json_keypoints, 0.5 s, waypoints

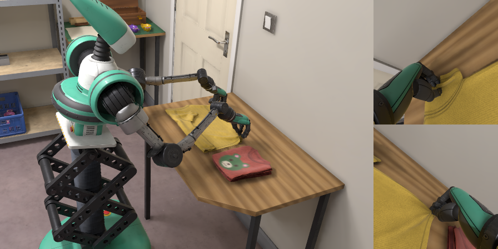R 656 -156 805, 19 0 -98, 98 2 19, 0, tips 14 45 124, 22 50 126, 2 51 126, -12 47 122, -27 49 109. L 715 146 777, 2 2 -100, -100 0 -2, 7, tips 15 -33 125, 21 -54 126, 4 -56 125, -12 -58 122, -28 -60 109. Base. Camera -309 -1483 1799, 39 76 -51, 90 -43 5
{"right": {"points": [633.1, -156.0, 923.3, 646.2, -156.2, 803.6, 665.8, -155.9, 807.4], "thumb": [13.8, 44.9, 123.5], "index": [22.0, 50.2, 125.7], "middle": [1.8, 51.1, 125.8], "ring": [-12.4, 46.7, 121.7], "little": [-27.1, 48.7, 109.4]}, "left": {"points": [712.5, 143.9, 896.5, 701.8, 145.9, 776.2, 729.1, 145.9, 776.9], "thumb": [14.8, -32.7, 124.8], "index": [21.0, -54.2, 125.5], "middle": [4.0, -55.8, 125.3], "ring": [-12.3, -58.2, 121.7], "little": [-27.8, -60.1, 108.9]}, "base": [0.0, 0.0, 0.000]}

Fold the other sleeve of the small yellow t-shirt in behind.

{"right": {"points": [633.7, -155.9, 923.0, 646.7, -156.1, 803.3, 666.4, -155.8, 807.1], "thumb": [21.4, 84.1, 98.3], "index": [18.1, 24.6, 112.0], "middle": [4.7, 37.4, 118.6], "ring": [-12.4, 46.6, 121.7], "little": [-27.0, 48.7, 109.4]}, "left": {"points": [704.8, 144.4, 893.0, 697.6, 146.4, 772.8, 717.6, 146.4, 773.3], "thumb": [14.8, -41.7, 124.6], "index": [21.2, -46.5, 124.7], "middle": [4.0, -47.4, 125.4], "ring": [-12.3, -48.0, 121.8], "little": [-28.0, -50.8, 108.9]}}
